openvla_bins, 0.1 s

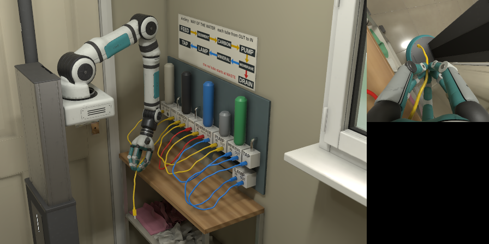R -207 205 2267, -26 95 -17, -74 -8 67, 10, tips 0 -13 147, 12 -4 147, 7 10 147, -8 10 146, -12 -4 147. Base. Camera 1956, -1 -93 -38

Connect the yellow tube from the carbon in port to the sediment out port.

124 137 116 128 127 127 13 128 128 128 128 128 128 128 128 128 128 128 128 129 128 127 128 128 128
